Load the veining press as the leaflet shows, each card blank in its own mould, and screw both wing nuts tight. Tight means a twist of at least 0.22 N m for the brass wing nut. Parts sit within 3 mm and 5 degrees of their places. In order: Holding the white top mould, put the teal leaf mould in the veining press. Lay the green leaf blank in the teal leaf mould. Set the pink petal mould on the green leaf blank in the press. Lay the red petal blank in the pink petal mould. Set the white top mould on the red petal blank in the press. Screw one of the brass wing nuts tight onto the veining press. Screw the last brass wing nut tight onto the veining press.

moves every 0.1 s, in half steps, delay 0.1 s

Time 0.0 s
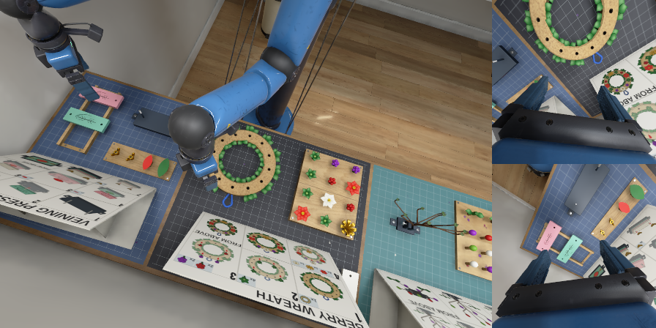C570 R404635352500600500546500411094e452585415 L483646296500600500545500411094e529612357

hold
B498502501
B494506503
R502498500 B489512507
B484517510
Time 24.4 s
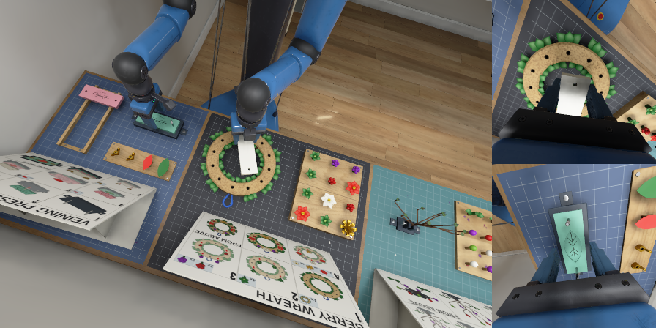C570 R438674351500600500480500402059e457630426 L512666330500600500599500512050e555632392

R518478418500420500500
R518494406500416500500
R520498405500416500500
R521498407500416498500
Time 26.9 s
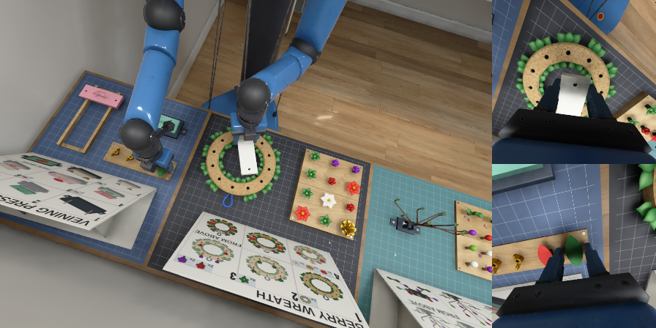C570 R446684310500600500596500471041e455611388 L512666330500600500599500512050e555632392

hold
hold
R500500502500500500497
hold
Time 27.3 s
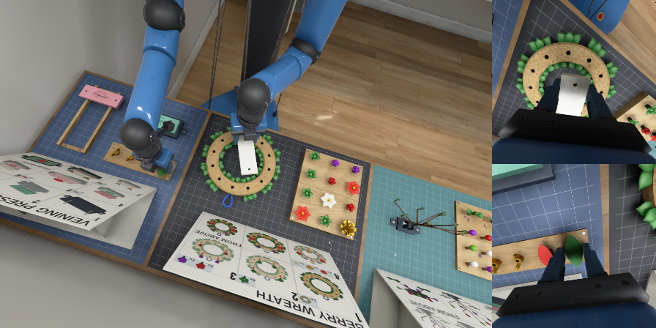C570 R446683310500600500596500471037e455611388 L512666330500600500599500512050e555632392

R500500500500500500497
hold
R500500500500500500497
hold
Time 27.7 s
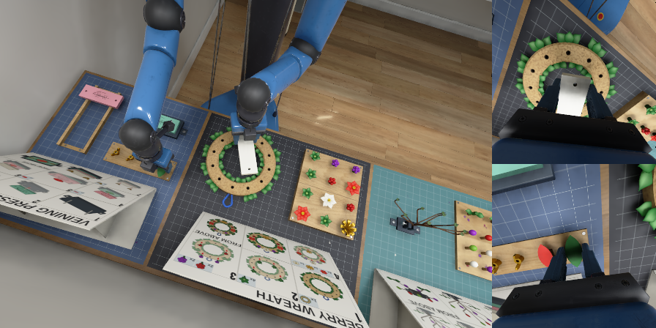C570 R446684310500600500596500471031e455611388 L512666330500600500599500512050e555632392

hold
R500500500500500500496
R500500500500500500508
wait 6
R500482500500498500500
R500462502500490500500
R499440508500466500500
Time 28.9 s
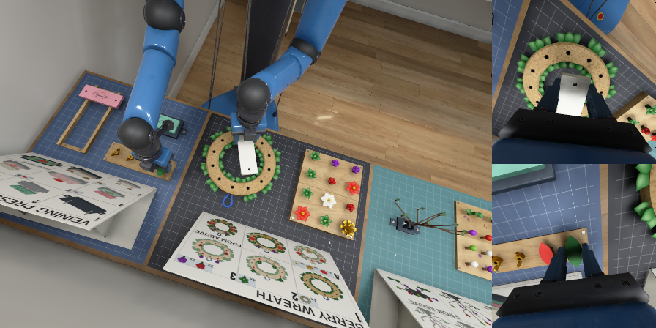C570 R446681310500600500596500472031e455611388 L512666329500600500599500512050e555632392

R496428521500442500500
R488442551500428502500
R482468582500420502500
R478488599502418500500
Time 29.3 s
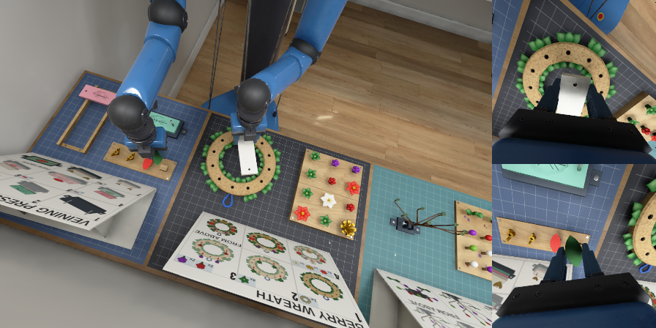C570 R445668318500600499599500517031e455616395 L512666329500600500599500512050e555632392

R477498601502418500500
R477502601502418500500
R477506599502418500500
R480524587502420500500
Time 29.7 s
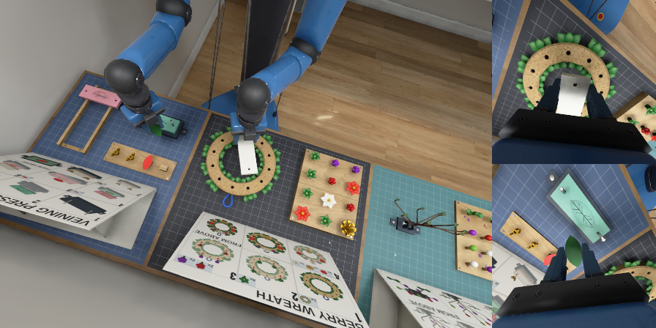C570 R440667339500600499570500571031e455626413 L512666330500600500599500512050e555632392

R486542569500428502500
R491548542500450502500
R497542517500474500500
R498524502500490500500
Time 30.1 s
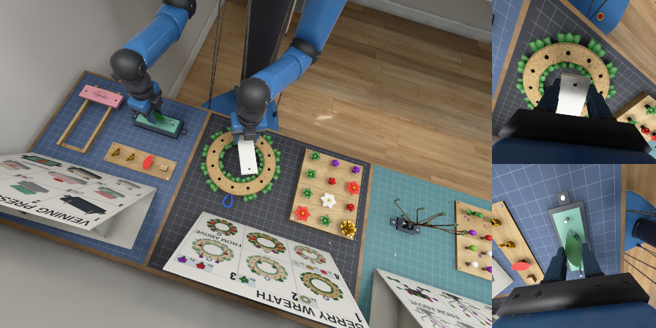C570 R437676352500600500532500595031e457630427 L512666330500600500599500512050e555632392

hold
R500500500
hold
hold
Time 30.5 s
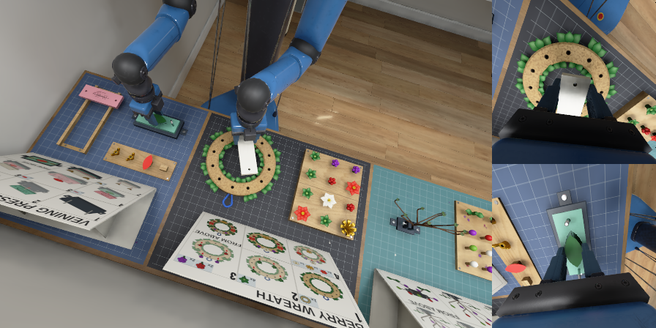C570 R437678352500600500530500596031e457631428 L512666329500600500599500512050e555632392

hold
hold
R500506500
R500512500
R500514500
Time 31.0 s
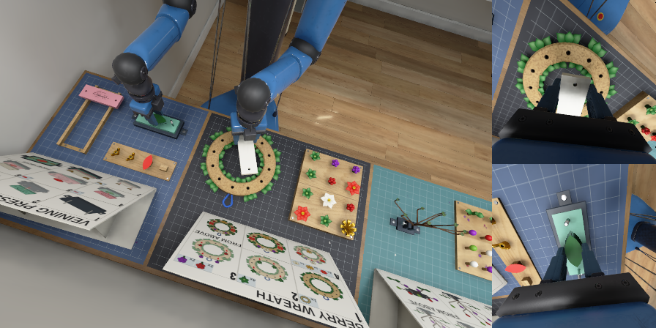C570 R437678352500600500530500595031e457631428 L512666330500600500599500512050e555632392

R500514502
hold
R500502500
hold
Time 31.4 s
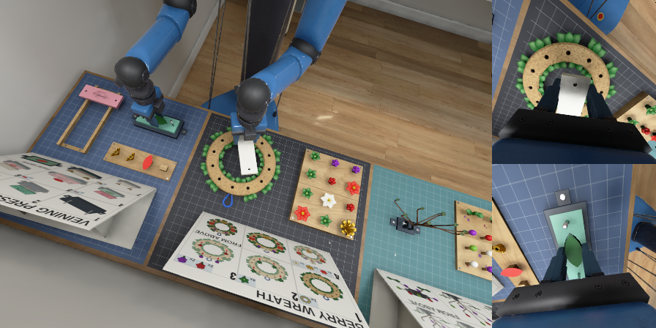C570 R437681352500600500530500595031e457631429 L512666330500600500599500512050e555632392

hold
R500500500500500500510
R500500500500500500508
hold
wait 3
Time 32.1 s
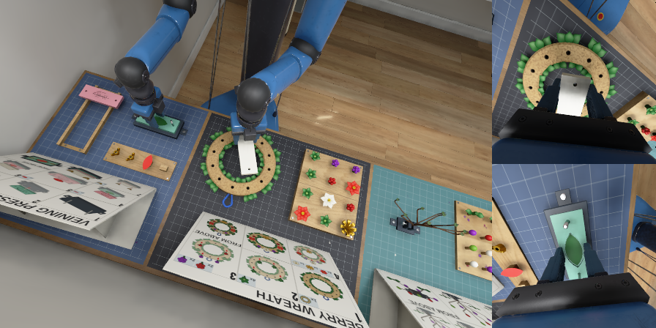C570 R437681352500600500530500595039e457631429 L512666330500600500599500512050e555632392

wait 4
R500476502
R494450503500500500523
R471436511
R443438524
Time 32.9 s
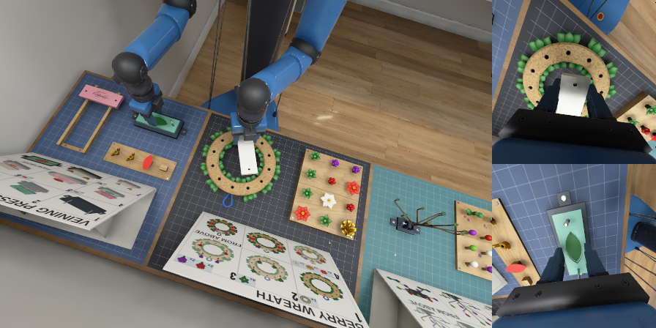C570 R436676352500600500530500595039e457631428 L512666330500600500599500512050e555632392

R415462537
R396488544
R390500547
R388500548
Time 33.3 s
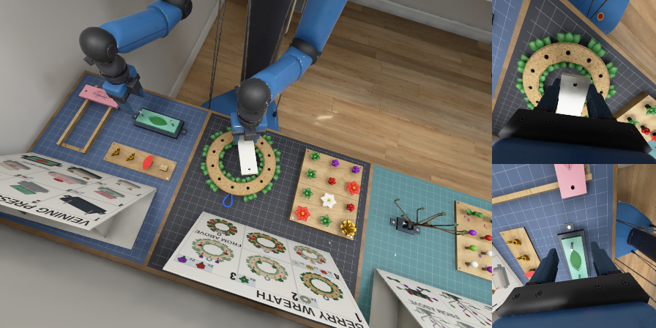C570 R419667359500600499530500595062e453630428 L512666330500600500599500512050e555632392

R389500550
R392504547500498502500
R406524541
R425542533
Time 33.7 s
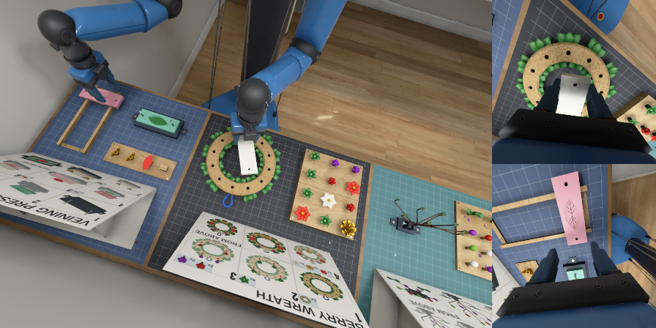C570 R395668370501600499529500596062e446629428 L512666330500600500599500512050e555632392

R455548520
R485544507
R498526500
hold
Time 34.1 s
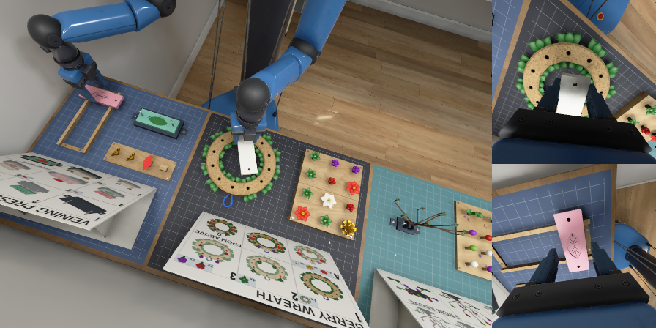C570 R385677374500600500529500596062e442628428 L512666330500600500599500512050e555632392

hold
hold
hold
R502514500
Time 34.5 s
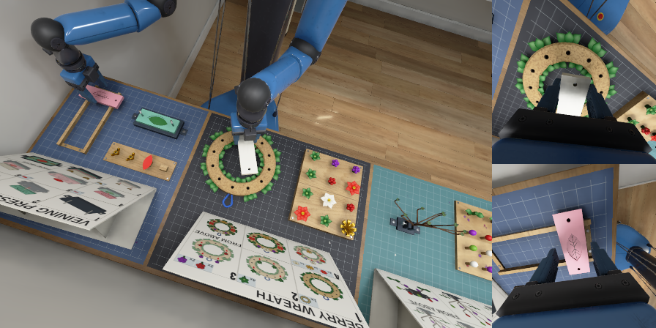C570 R385678374500600500529500596062e443629428 L512666330500600500599500512050e555632392

R502526502
R502528502
R502522502
R500512500
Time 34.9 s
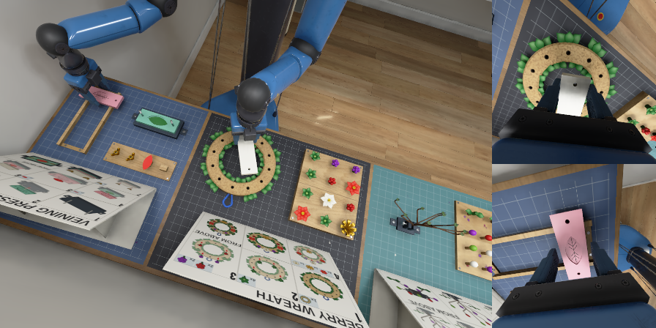C570 R385682374500600500529500596062e443629429 L512666330500600500599500512050e555632392

R500504500
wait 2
R500498500500500500460
R500498500500500500460
R500498500500500500460
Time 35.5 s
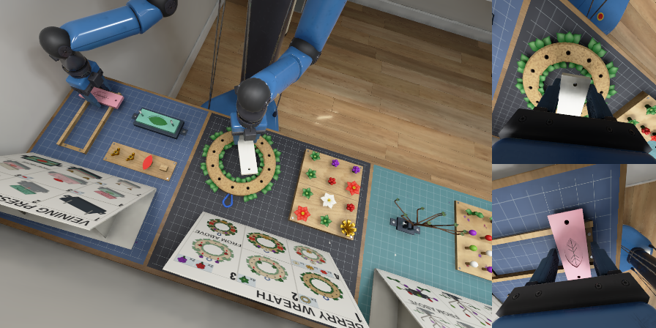C570 R385684374500600500529500596062e443629429 L512666330500600500599500512050e555632392

hold
hold
R500500500500500500460
R500500502500500500490
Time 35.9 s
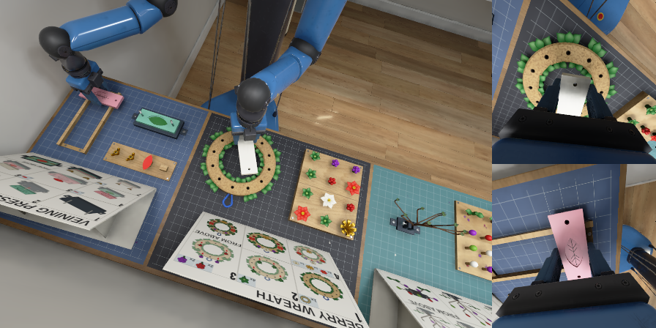C570 R385684374500600500529500596050e443629429 L512666330500600500599500512050e555632392

R500500502500500500490
R500500500500500500490
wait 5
R500482500
R502460500
R510434496
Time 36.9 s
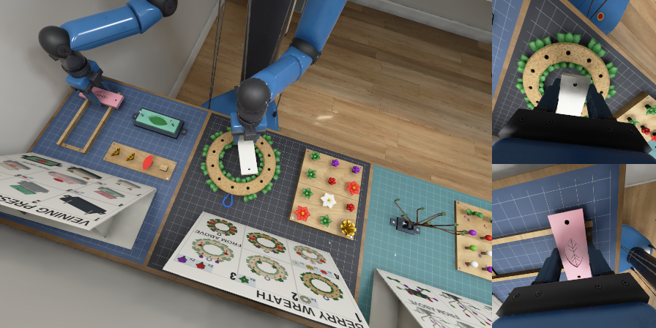C570 R385683374500600500529500596050e443629429 L512666330500600500599500512050e555632392

R525420490
R560440473
R594472459
R610490455
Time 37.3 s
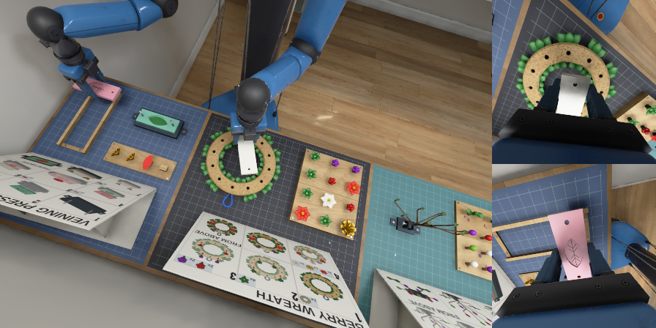C570 R392668371499600500529501596050e445629428 L512666330500600500599500512050e555632392

R612496452
R612500452
R610500453
R606502455
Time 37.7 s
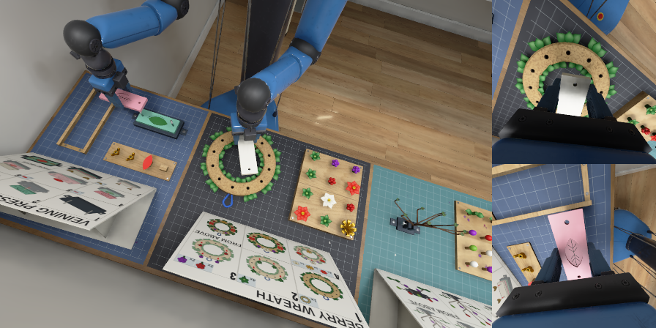C570 R415667361499600500529500596050e452630429 L512666330500600500599500512050e555632392

R594504459
R566514472
R538522483
R515518493
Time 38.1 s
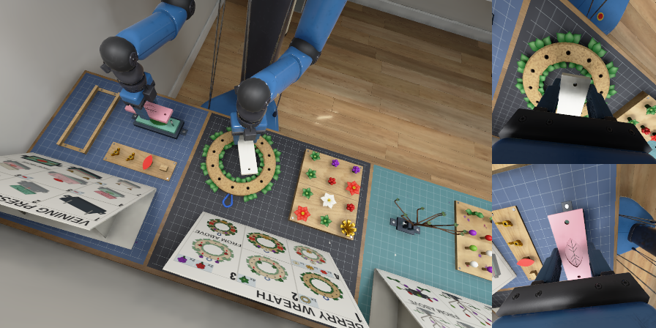C570 R435669353499600500529500596050e456630427 L512666329500600500599500512050e555632392

R504506499
hold
hold
hold
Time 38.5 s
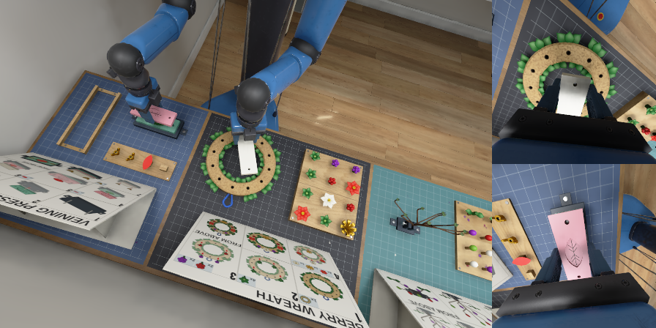C570 R437671352500600500529500596050e457630427 L512666330500600500599500512050e555632392

hold
hold
R500500500
R502502500
R502504500
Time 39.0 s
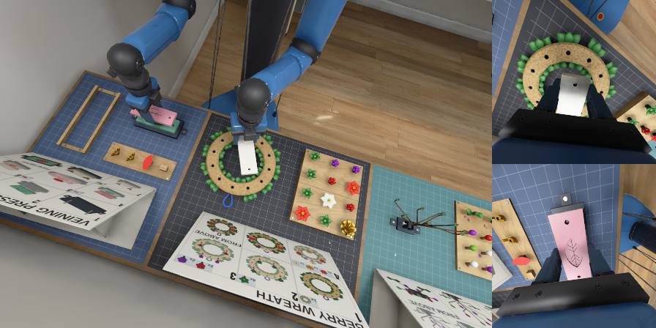C570 R437671352500600500529500596050e457630427 L512666330500600500599500512050e555632392

R500508500
R500510500
R500510500
R500506500
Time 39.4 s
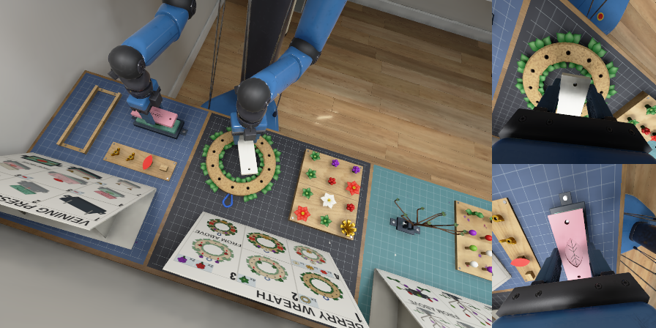C570 R437673352500600500529500596050e457630427 L512666330500600500599500512050e555632392

hold
hold
R500518500
R500534500
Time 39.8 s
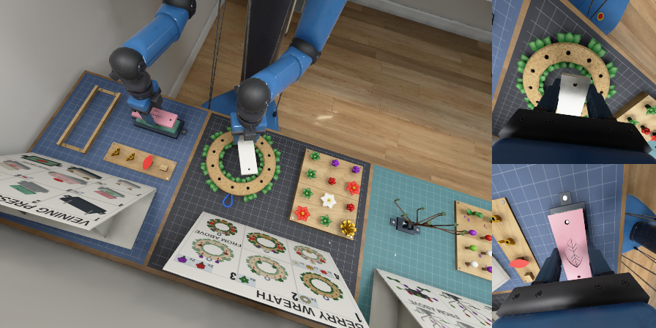C570 R437674352500600500529500596050e457630428 L512666330500600500599500512050e555632392

R500532502500502500500
R500522500
R500512500
hold
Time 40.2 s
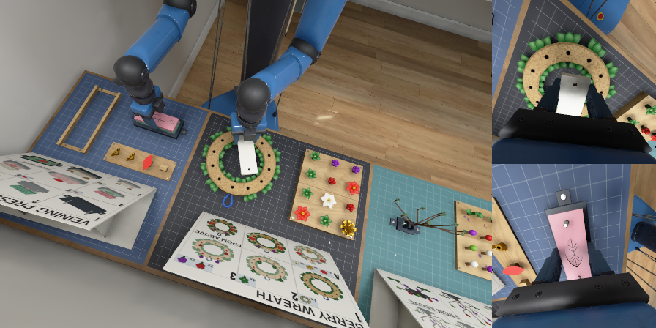C570 R437680352500600500530500596050e457631428 L512666330500600500599500512050e555632392

hold
R500502500500500500510
R500502500500500500509
hold
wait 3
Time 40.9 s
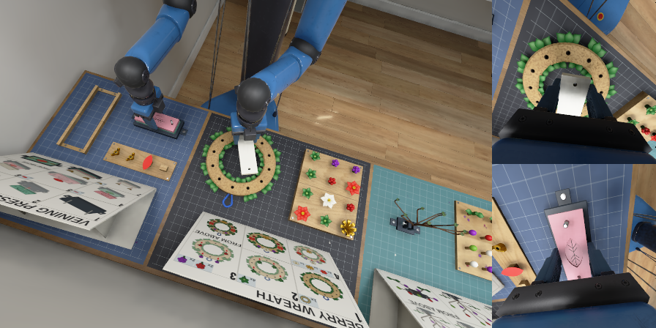C570 R437681352500600500530500596053e457631428 L512666330500600500599500512050e555632392

hold
hold
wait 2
R500476500
R500452498500504500477
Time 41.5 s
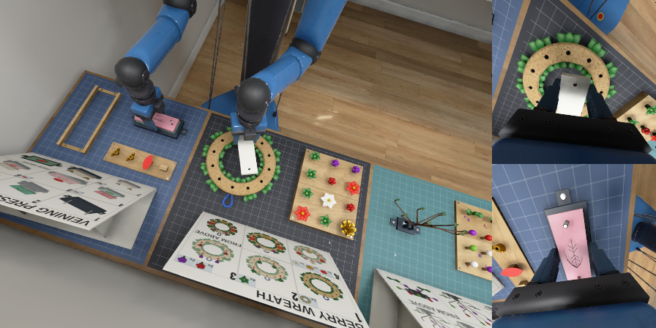C570 R437680352500600500530500596059e457631428 L512666330500600500599500512050e555632392

R499440482500528500500
R497442462502556500500
R494462440502574500500
R493484424500580500500
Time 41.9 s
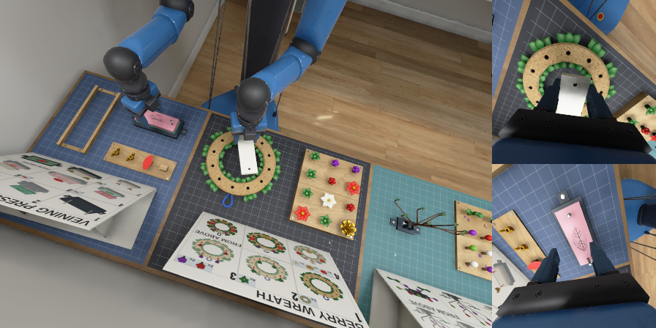C570 R436668346500600500556500583059e456629423 L512666330500600500599500512050e555632392

R492496418500582500500
R492498416500584500500
R492498418498584500500
R493504422498582500500
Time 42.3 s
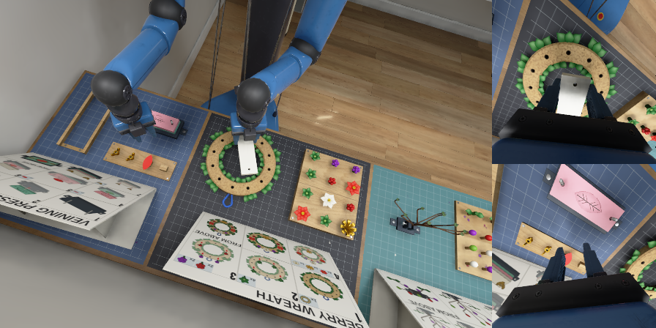C570 R435668328500600501594499534036e453623406 L512666329500600500599500512050e555632392

R492524432498582500500
R495544446500578500500
R497550472500552500500
R499542492498524500500
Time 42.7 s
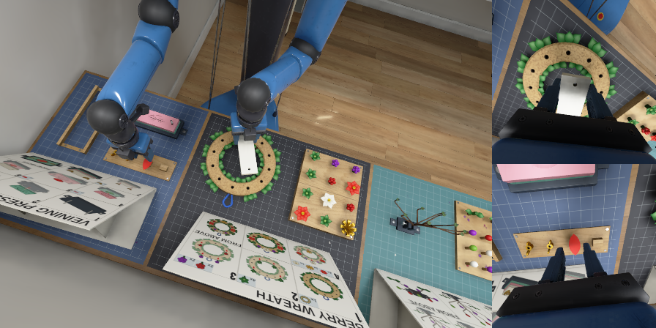C570 R433674314501600501597500477036e450614393 L512666329500600500599500512050e555632392

R500524500
R500508502
hold
hold
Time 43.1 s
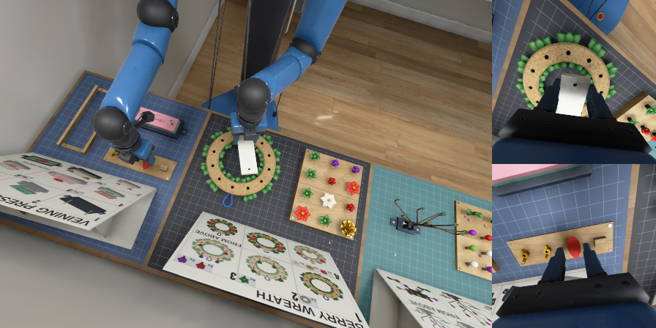C570 R433679314500600500596500471036e450613391 L512666330500600500599500512050e555632392

hold
hold
hold
R500510500
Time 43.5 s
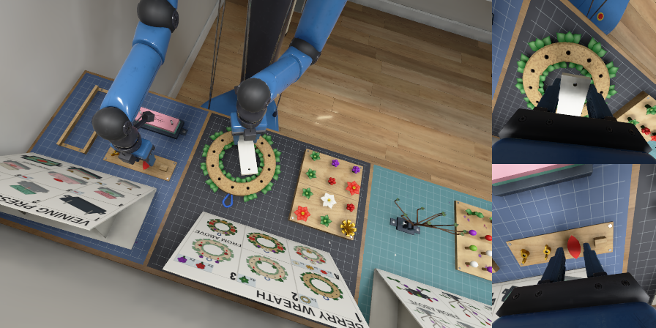C570 R433679314500600500596500471036e450613392 L512666329500600500599500512050e555632392

R500520500
R500522500
R500518500
R500510500
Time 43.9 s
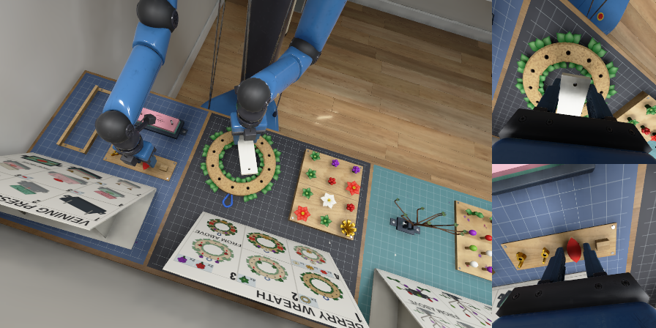C570 R433682314500600500596500471036e450613391 L512666330500600500599500512050e555632392

hold
hold
R500498502500500500497
R500500502500500500496
R500500500
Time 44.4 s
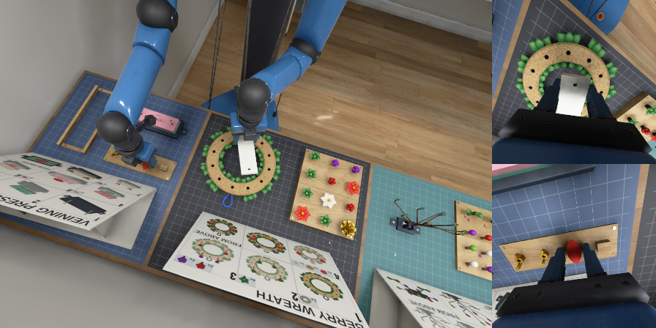C570 R433683314500600500596500471036e450613391 L512666330500600500599500512050e555632392

R500500500500500500497
hold
R500498500500500500497
hold
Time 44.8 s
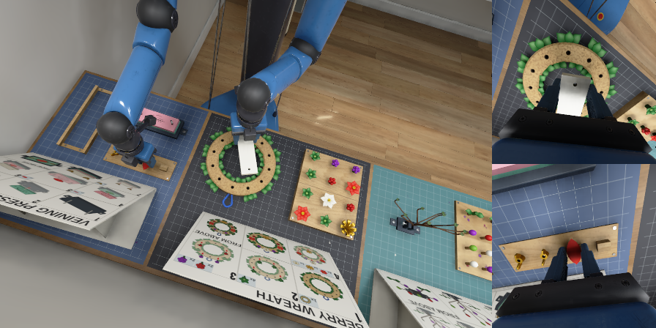C570 R433684314500600500596500471026e450613391 L512666330500600500599500512050e555632392

R500500500500500500497
hold
hold
R500482500500498500496
R500462502500492500508
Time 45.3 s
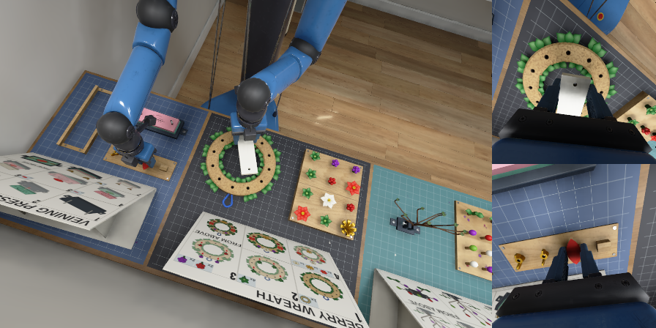C570 R433683314500600500596500471026e450613391 L512666330500600500599500512050e555632392

R501442506500466500500
R503432516500438500500
R503442542500424500500
R506464570500420500500
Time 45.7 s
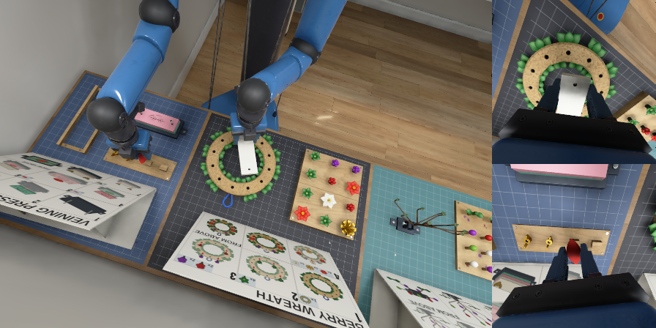C570 R433670316500600499600500504026e450615393 L512666329500600500599500512050e555632392

R508484584500418500500
R507496588502418500500
R507502590502418500500
R509504588502420500500
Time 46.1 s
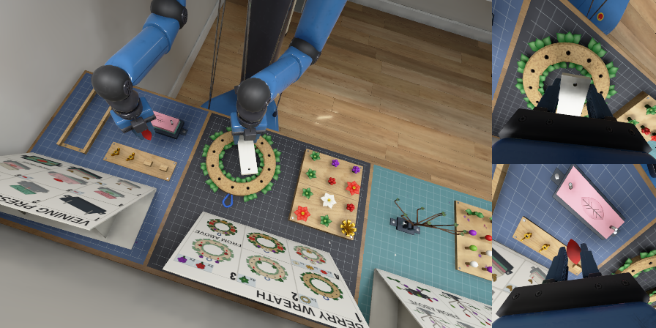C570 R435667334500600500580500561026e453624408 L512666330500600500599500512050e555632392

R508516582500422502500
R506530570500428500500
R504536546502450500500
R501532520500476500500
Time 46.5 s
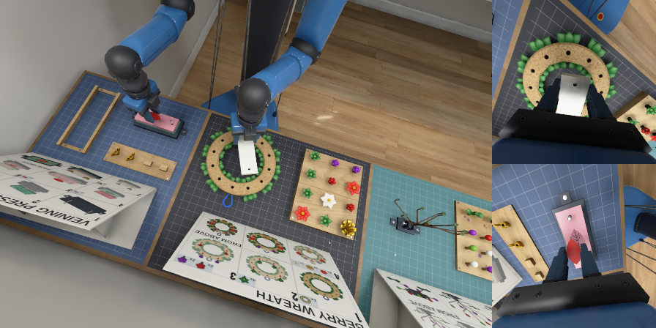C570 R437671351500600500536500593026e456630425 L512666330500600500599500512050e555632392

R501520504500492500500
hold
hold
hold
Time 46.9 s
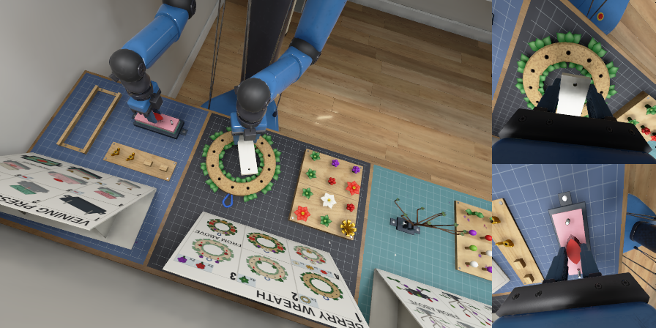C570 R437675352500600500529500596026e457630428 L512666329500600500599500512050e555632392

hold
hold
hold
R500506500
R500512502
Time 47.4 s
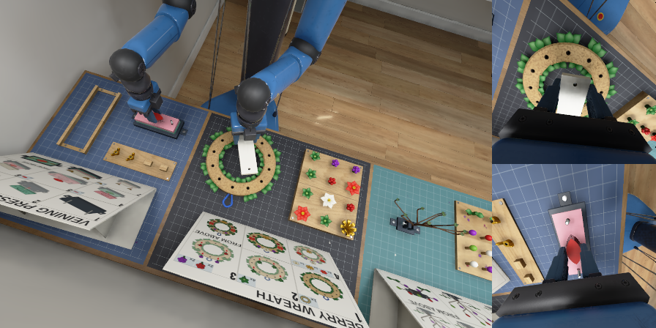C570 R437675352500600500530500596026e457630428 L512666330500600500599500512050e555632392

R500516502
R500514500
R500508500
hold
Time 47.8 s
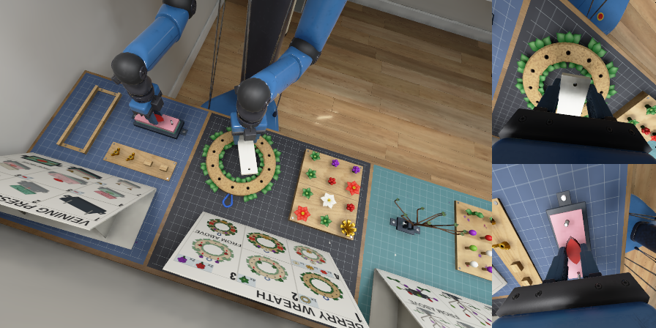C570 R437678352500600500530500596026e457630428 L512666330500600500599500512050e555632392

hold
hold
R500498500500500500510
R500498500500500500508
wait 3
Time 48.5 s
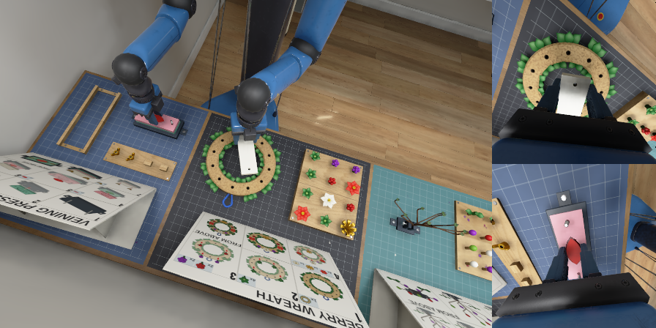C570 R437678352500600500530500596031e457630428 L512666330500600500599500512050e555632392

hold
hold
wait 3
R500478502 L481500507500518500500
R496454501500504500500 L458500513500536500500
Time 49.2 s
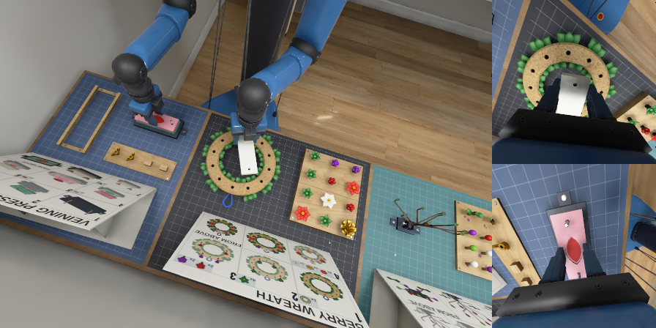C570 R437678352500600500530500596034e457630428 L511666330500600500599500511050e555632392

R477434498500522500500 L434498519500554502500
R454430494500540500500 L417498524500568502500
R423452489500554500500 L410500530500576500500
R396480485502562500500 L408500530500580500500
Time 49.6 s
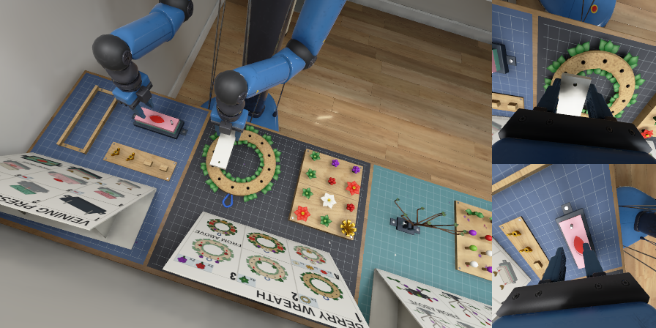C570 R430664351500600499549501587034e455629424 L496667334500600500594500466050e551632388

R384496485502564500500 L405500528500580502500
R382498486500562500500 L405500528500580502500
R382498486500562502500 L408500530500580502500
R384498487500564502500 L408498530500578502500
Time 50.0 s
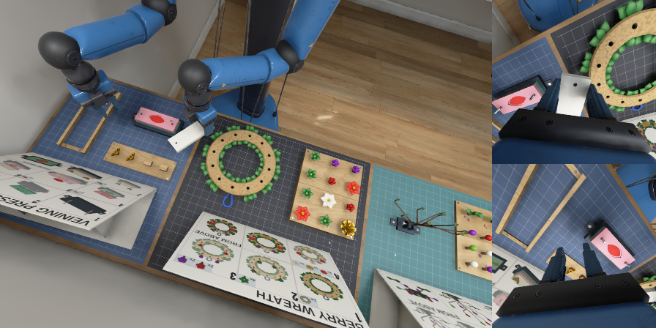C570 R404663348501600500584499554034e445625415 L476667341500600500558500418050e541631383

R390500486500560502500 L408498530500578502500
R402500486500554502500 L408500530500578500500
R425500491498540502500 L409500528500576500500
R450498494498526502500 L417500526500570502500
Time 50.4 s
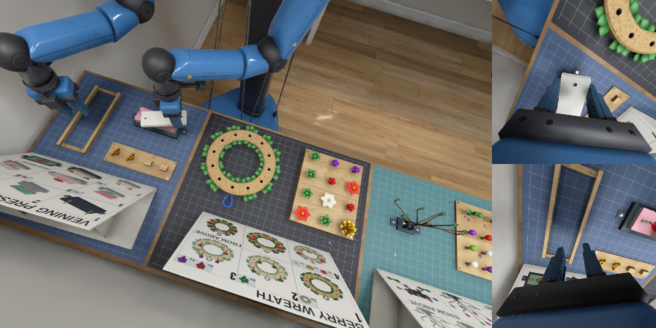C570 R382663345501600501599499514034e432618407 L455667347501600500502500400050e528627380

R477498498500514500500 L442508518498548502500
R494498499 L469516511498524502500
L489512504500510502500
hold
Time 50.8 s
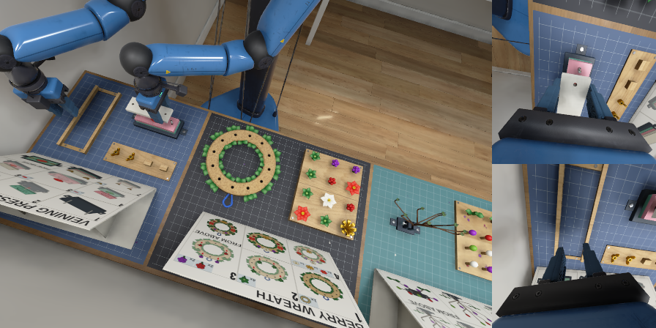C570 R377663344501600500600499505034e427615405 L444670351500600500471500404050e518623379

L500498500
hold
hold
hold
